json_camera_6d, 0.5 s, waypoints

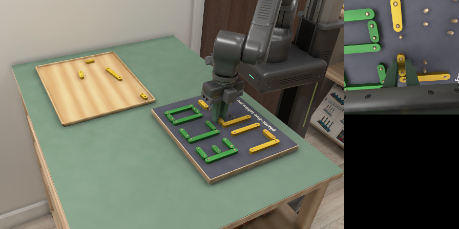R 137 7 1048, -4 81 59, 88 -25 40, 13. Base. Camera 654, 3 -81 -59
{"arm": {"position": [0.137, 0.007, 1.048], "rotation": [-0.476, -0.535, 0.698, 0.879, -0.254, 0.404], "gripper": 0.013}, "base": [0.000, 0.000, 0.000]}

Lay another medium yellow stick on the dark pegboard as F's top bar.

{"arm": {"position": [0.137, 0.006, 1.047], "rotation": [-0.476, -0.536, 0.698, 0.879, -0.255, 0.403], "gripper": 0.024}, "base": [0.000, 0.000, 0.000]}
